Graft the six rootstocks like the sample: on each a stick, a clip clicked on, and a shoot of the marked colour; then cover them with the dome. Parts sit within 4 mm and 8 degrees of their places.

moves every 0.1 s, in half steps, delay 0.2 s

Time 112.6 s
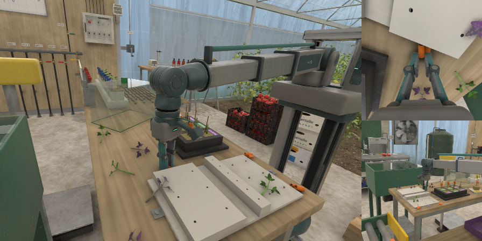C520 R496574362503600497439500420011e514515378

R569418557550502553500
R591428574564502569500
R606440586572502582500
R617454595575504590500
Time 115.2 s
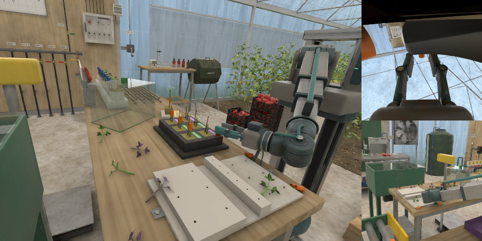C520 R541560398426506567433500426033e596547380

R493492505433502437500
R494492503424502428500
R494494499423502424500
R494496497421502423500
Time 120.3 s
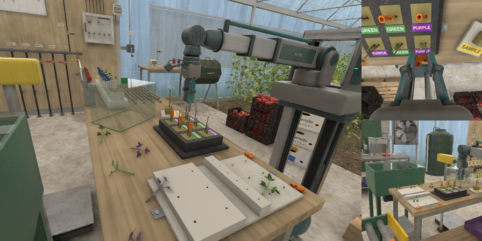C520 R511544432501600500454500589022e534488441

hold
R500504500
R500510500
R500514500500498500500
R500514500
R500514500
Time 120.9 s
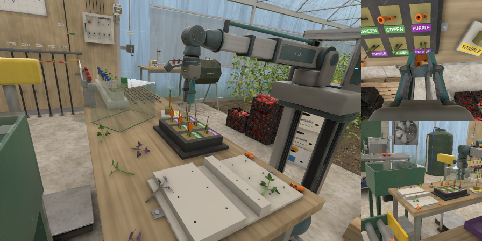C520 R511544432500600500455500589022e534489441

R500514502
R500514502
R500514502
R502514502
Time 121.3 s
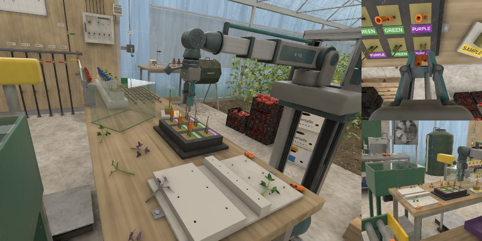C520 R511546432500600500454500589022e534491441

R502514502
R502514502
R500514502
R500514502
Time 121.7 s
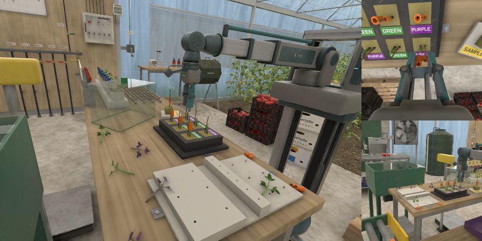C520 R511549432500600500454500589022e535493442

R499514504
R499514504
R502514502
R502514502
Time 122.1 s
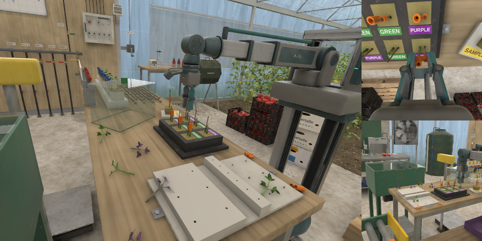C520 R511551433500600500454500589022e535494442

R500514500500500500490
R500516500
R500516500
R500516500
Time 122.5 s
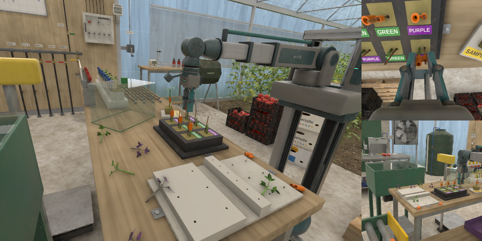C520 R512553433500600500454500589022e535497442

R500514500
R500510500
hold
hold
